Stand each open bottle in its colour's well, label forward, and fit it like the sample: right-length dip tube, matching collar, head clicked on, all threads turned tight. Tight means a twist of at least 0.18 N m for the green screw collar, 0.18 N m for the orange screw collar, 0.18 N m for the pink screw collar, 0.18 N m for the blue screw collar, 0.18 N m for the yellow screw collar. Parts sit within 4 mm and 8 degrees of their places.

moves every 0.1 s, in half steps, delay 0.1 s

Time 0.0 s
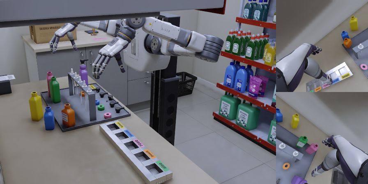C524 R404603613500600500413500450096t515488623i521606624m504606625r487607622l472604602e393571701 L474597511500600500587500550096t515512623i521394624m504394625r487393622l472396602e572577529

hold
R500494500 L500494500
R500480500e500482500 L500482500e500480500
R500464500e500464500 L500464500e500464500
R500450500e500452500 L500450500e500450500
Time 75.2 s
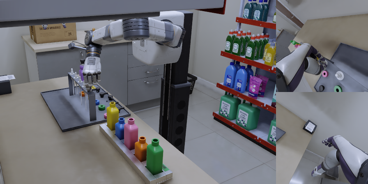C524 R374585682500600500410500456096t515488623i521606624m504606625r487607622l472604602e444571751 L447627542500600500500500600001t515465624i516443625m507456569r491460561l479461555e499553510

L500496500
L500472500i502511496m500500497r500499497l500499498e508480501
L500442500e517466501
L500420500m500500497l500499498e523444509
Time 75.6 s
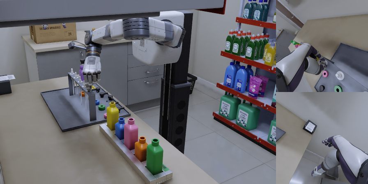C524 R374585682500600500410500456096t515488623i521606624m504606625r487607622l472604602e444571751 L447624542500600500500500600000t515465624i516443625m507456566r491459558l479460553e500549510

L502412499m500500497r499499499e527432513
L509414489e540434510
L522426476e555442502
L543454449t502489497m500499500r500499499l500499499e578470483
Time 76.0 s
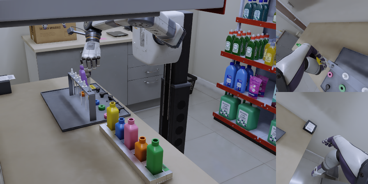C524 R374586682500600500410500456096t515488623i521606624m504606625r487607622l472604602e444572751 L449605540499600500500500600000t514465624i516443625m507456563r490458557l479459551e509536511

L560476426498500501500e598500463
L573492413e609524455
L573494410497500500500
L573494413497500500500
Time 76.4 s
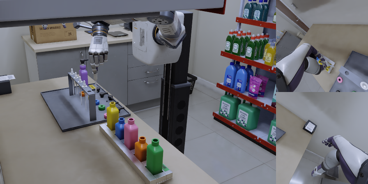C524 R374585682500600500410500456096t515488623i521606624m504606625r487607622l472604602e444571751 L461601526499600500500500600001t514465624i516443625m507455563r490458556l478458551e530539503

L570496416496500501500
L570496416
L571502414
L568522420497500500500
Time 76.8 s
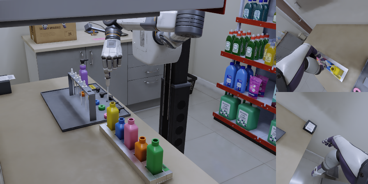C524 R374586682500600500410500456096t515488623i521606624m504606625r487607622l472604602e444571751 L477601506498600498500502600001t514465624i516443625m507455563r490458556l478458551e554553499

L560542429496500501500
L539554453t503489496i501510496r500499500
L519552476
L505532493
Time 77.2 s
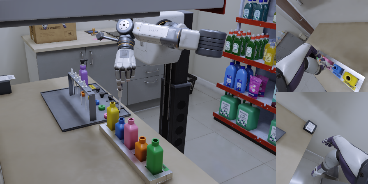C524 R374585682500600500410500456096t515488623i521606624m504606625r487607622l472604602e444571751 L486610495497600496500504600001t515465624i516443625m507455563r490457556l478458551e567567499

L500512500498500501500
hold
hold
L500514500502498499500
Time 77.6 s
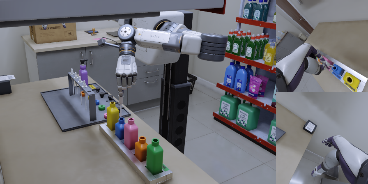C524 R374586682500600500410500456096t515488623i521606624m504606625r487607622l472604602e444571751 L486612495497600496500504600001t515465624i516443625m507455563r490457556l478458551e568568499

L499532498503498495500
L497548500
L497558500e496514495
L500562500e493518498
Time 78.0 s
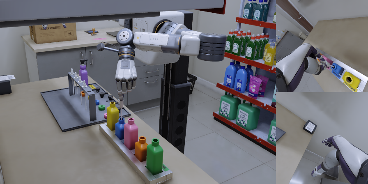C524 R374586682500600500410500456096t515488623i521606624m504606625r487607622l472604602e444571751 L486619495499600497500503600001t515465624i516443625m507455563r490457556l478458551e566569499

L502562499e497516497
L500552500e493510498
L500544500
L500540500
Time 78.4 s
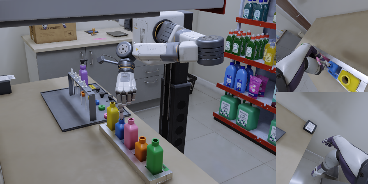C524 R374585682500600500410500456096t515488623i521606624m504606625r487607622l472604602e444571751 L486631495499600497500503600001t515465624i516443625m507455563r490457556l478458551e565571498

L500534500
L500520500
hold
L500500500
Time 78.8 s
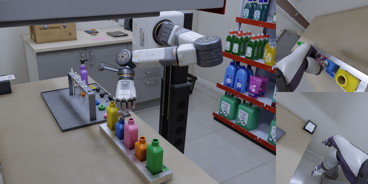C524 R374585682500600500410500456096t515488623i521606624m504606625r487607622l472604602e444571751 L486636495499600497500503600001t515465624i516443625m507455563r490457556l478458551e564572498

hold
Lt502492498i501508498
L500498500t501497499i501503499
L500496500t500501500i500499500
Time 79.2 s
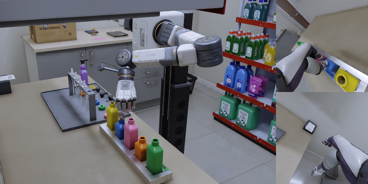C524 R374585682500600500410500456096t515488623i521606624m504606625r487607622l472604602e444571751 L486636495499600497500503600001t515465624i516442625m507455563r490457556l478458551e564572498

L500496500t500503500i500497500
L500492500t500505500i499495500
L500470500t500510500i499490500m500502503r500502503l500501503
L497448505t500508500m500501503r500503504
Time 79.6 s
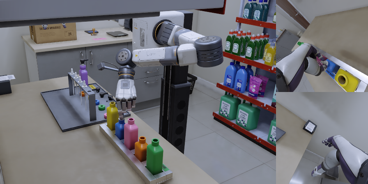C524 R374586682500600500410500456096t515488623i521606624m504606625r487607622l472604602e444571751 L486634495499600497500503600010t515471624i515436625m507455564r490458557l478459551e565572498

L481440530502502499500m499501507r500502506l501502506
L459446559502504499500m499500506l500501503
L440464581502506499500m500499504
L434478592500506500500m500500502r500500502l500500502
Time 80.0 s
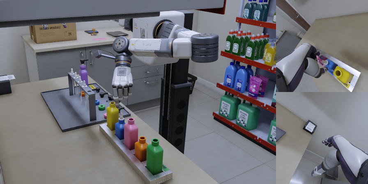C524 R374585682500600500410500456096t515488623i521606624m504606625r487607622l472604602e444571751 L477623507499600498503502600018t515476624i515430625m506456571r490460563l478460556e554566496

L434488595502506499500m500500503r500500502
L434490595502506499500r500500502e372458508
L435490593502506499500m500500502r500500502l501500502e374456520
L432488596501506502500e373460531
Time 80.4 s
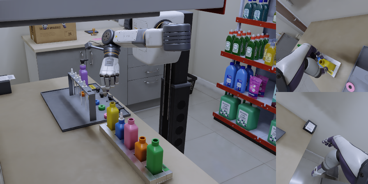C524 R374585682500600500410500456096t515488623i521606624m504606625r487607622l472604602e444571751 L464620527500600498507502600017t515476624i515430625m506457574r490460565l479461559e528557498

L432488596501506502500m500500501e379452544
L432490596502506499500e383450554
L434488595502506499500e390442569
L434488595502506499500e399454572
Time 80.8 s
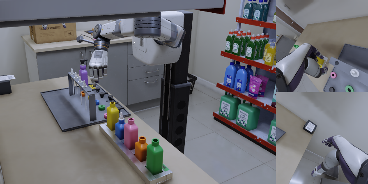C524 R374585682500600500410500456096t515488623i521606624m504606625r487607622l472604602e444571751 L450618547500600499511501599017t515476624i515430625m506457574r490460566l479461559e503547509

L434488595501506502500e407472573
L435490596503506500500e415476579
L432488596503508500500e423468591
L432488596500508500500e429480589
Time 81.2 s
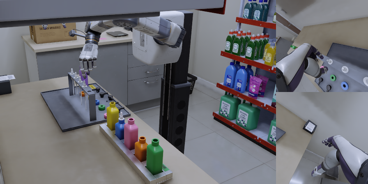C524 R374586682500600500410500456096t515488623i521606624m504606625r487607622l472604602e444571751 L436616566500600499515501599017t515476624i515430625m506457574r490460566l479461559e485540526

L434492595500506500500e433496585
L438500591503506500500e439508579
L450514570503506500500
L467524544
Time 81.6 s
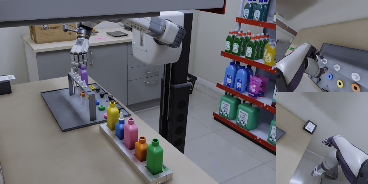C524 R374586682500600500410500456096t515488623i521606624m504606625r487607622l472604602e444571751 L425616582501600500519500598017t515476624i515430625m506457574r490460566l479461559e473541542

L484520522501502502500
hold
hold
hold
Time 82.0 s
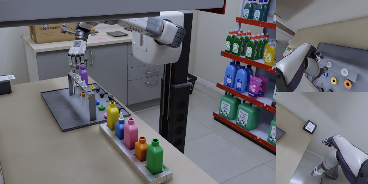C524 R374585682500600500410500456096t515488623i521606624m504606625r487607622l472604602e444571751 L424619585500600500520500598017t515476624i515430625m506457574r490460566l479461559e471543545

L500518500498502501500t500496501i500505500
L499536498
L502546499t500496500i500505500
L502540499t500494500i500506500
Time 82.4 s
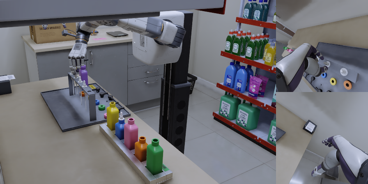C524 R374586682500600500410500456096t515488623i521606624m504606625r487607622l472604602e444571751 L423624585500600500521500598012t515472625i515435626m506457574r490460566l479461559e469546545

L500524500
L500508500t500495500i501506500
Lt500495500i501506500
Lt500495500i501506500
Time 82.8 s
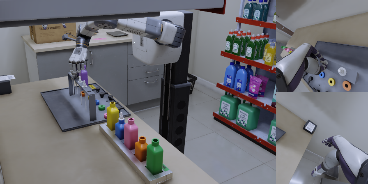C524 R374585682500600500410500456096t515488623i521606624m504606625r487607622l472604602e444571751 L424628585500600500521500598002t515466625i516442626m506456574r490460566l479461559e468548545

Lt500498499i500503499
Lt501494498i501506498m500500499r500500499
Lt501490496i502510496m500500497r500500497l500500497
Lt501487496i502512496
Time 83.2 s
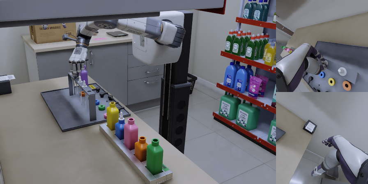C524 R374586682500600500410500456096t515488623i521606624m504606625r487607622l472604602e444571751 L424628585500600500521500598000t515465624i516443626m506456572r490460564l479461558e468548545

Lt501488496m500500497r500500497
Lm500500497r500500497l501499498
Lm500500497r500500497l501499498
L500496500m500500497r500500497l500499498
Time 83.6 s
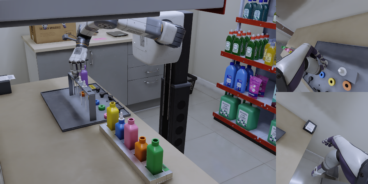C524 R374585682500600500410500456096t515488623i521606624m504606625r487607622l472604602e444571751 L424628585500600500521500598000t515465624i516443626m506456569r490460560l479460555e468548545

L500470500
L500440500m500500497r500499497l500500498e517462498
L500416500
L503408497m500500497l500499498
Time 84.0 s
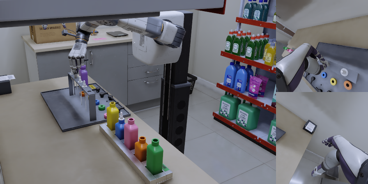C524 R374586682500600500410500456096t515488623i521606624m504606625r487607622l472604602e444571751 L424615585500600500521500598000t515465624i516443626m507456566r491459558l479459553e471542544

L515414487m500500497r499499499l500499498
L532430470
L553458446e556464449
L573482426m500499499r500499499e575454440
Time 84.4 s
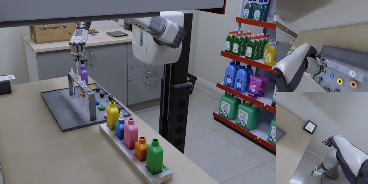C524 R374586682500600500410500456096t515488623i521606624m504606625r487607622l472604602e444571751 L430603579500600500521500598000t515465624i516443626m507456563r490458557l478458551e480534538

L584496417e584462435
L585498418e586480428
L581498416499500498500
L578498413
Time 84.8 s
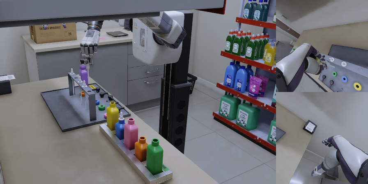C524 R374585682500600500410500456096t515488623i521606624m504606625r487607622l472604602e444571751 L447602562499600500521500598001t515465624i516443626m507455562r490458556l478458551e498529523

L577498409497500500500
L577498409
L574496409e619530439
L570496407e627538445
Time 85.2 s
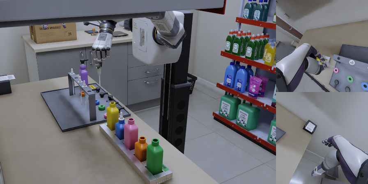C524 R374585682500600500410500456096t515488623i521606624m504606625r487607622l472604602e444571751 L464601541499600499521501598001t515465624i516443626m507455562r490458556l478458551e521534508

L569496406e634552453
L568498404497500500500e633570461
L565498401
L562498401
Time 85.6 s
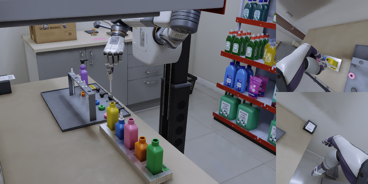C524 R374586682500600500410500456096t515488623i521606624m504606625r487607622l472604602e444571751 L476601523499600498521502598001t515465624i516443626m507455562r490458556l478458551e549548500

L561498399
L560498398
L558498396
L554496395497500500500
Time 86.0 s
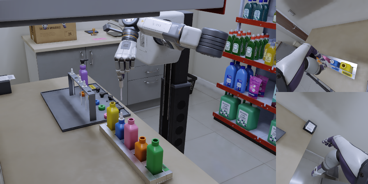C524 R374585682500600500410500456096t515488623i521606624m504606625r487607622l472604602e444571751 L490600500499600498521502598001t515465624i516443626m507455562r490458556l478458551e571570500

L551496394
L547498393497500500500
L546502391e537554524
L542506392e524550519
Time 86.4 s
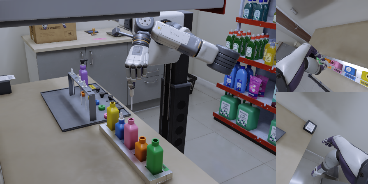C524 R374585682500600500410500456096t515488623i521606624m504606625r487607622l472604602e444571751 L500600477499600498521503598001t515465624i516443626m507455562r490458556l478458551e582584506

L538524398e521540519
L534542405497500500500e521534519
L523554435
L512552468
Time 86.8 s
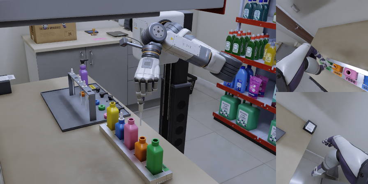C524 R374585682500600500410500456096t515488623i521606624m504606625r487607622l472604602e444571751 L506609461499600497521503598001t515465624i516443626m507455562r490458556l478458551e586591509

L502534490
hold
L497500500498500501500
hold
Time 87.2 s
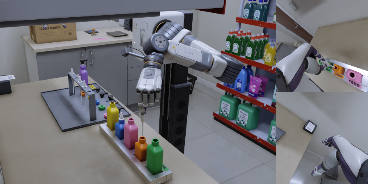C524 R374586682500600500410500456096t515488623i521606624m504606625r487607622l472604602e444571751 L506612460499600496521504598001t515465624i516443626m507455562r490458556l478458551e587592510

L500502500
L501514502497498500500
L501530504
L500546503
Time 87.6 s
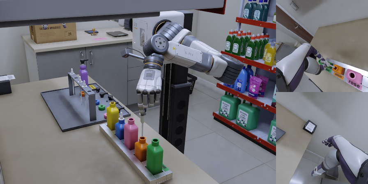C524 R374585682500600500410500456096t515488623i521606624m504606625r487607622l472604602e444571751 L506615460499600495520505598001t515465624i516443626m507455562r490458556l478458551e588593511

L498558501
L500562500
L500560500e515492508
L500554500e511482504
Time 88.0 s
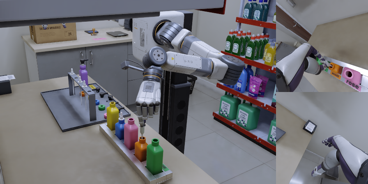C524 R374585682500600500410500456096t515488623i521606624m504606625r487607622l472604602e444571751 L506627461499600495520505598001t515465624i516443626m507455562r490458556l478458551e591593513

L500546500e510482502
L500538500e506484500
L500534500e504482499
L500522500e502488499
